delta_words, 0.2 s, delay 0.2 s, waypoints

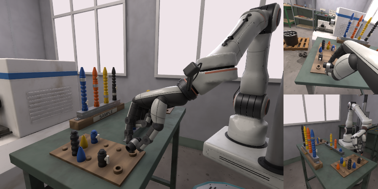R -16 210 364, -36 90 -24, -75 -13 65, 10, tips 22 44 176, 22 87 179, 9 64 89, -14 61 80, -31 59 73. Base. Camera 1108, 0 20 98, 100 -1 0

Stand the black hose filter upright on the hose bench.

R right 1 up 3 away 15 tipaway 13 ccw 7 tipright 4 close 10t501515496i502487496m500500500r500500500l501500500 B500501500
